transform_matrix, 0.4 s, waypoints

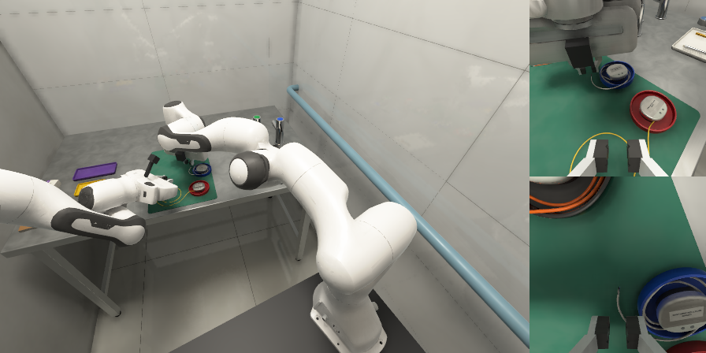R 824 -108 38, 0 0 -100, -69 -73 0, 14. L 673 1 98, 50 -74 -45, -83 -56 0, 16. Camera -90 -38 719, 66 -33 -67, -45 -89 0
right matrix: 0.728 -0.685 -0.002 0.824 -0.685 -0.728 -0.001 -0.108 -0.001 0.002 -1.000 0.038; gripper: 0.014
left matrix: 0.253 -0.830 0.497 0.673 -0.378 -0.558 -0.739 0.001 0.891 -0.001 -0.455 0.098; gripper: 0.016

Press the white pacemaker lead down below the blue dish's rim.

right matrix: 0.751 -0.660 -0.003 0.825 -0.660 -0.751 0.000 -0.104 -0.002 0.002 -1.000 0.034
left matrix: 0.252 -0.830 0.497 0.674 -0.379 -0.557 -0.739 0.000 0.891 -0.001 -0.455 0.098
